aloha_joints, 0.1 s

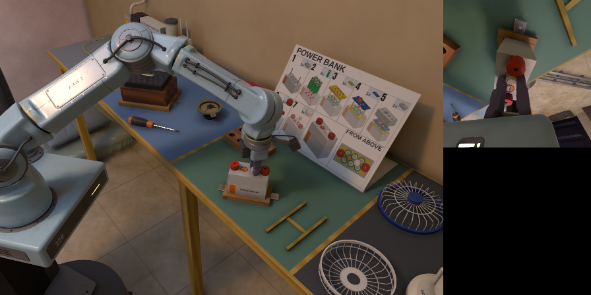R joints -48 61 -60 78 29 84 115, 637 195 98, 1 0 -100, 43 -90 0, 17. Torso joints 501. Base. Camera 706 -486 725, -18 76 -63, 97 23 0
[-0.840, 1.063, -1.043, 1.363, 0.509, 1.462, 2.004, 0.24, 0.501, 0.000, 0.000, 0.000]

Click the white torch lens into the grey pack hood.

[-0.842, 1.075, -1.039, 1.363, 0.509, 1.456, 2.010, 0.10, 0.500, 0.000, 0.000, 0.000]
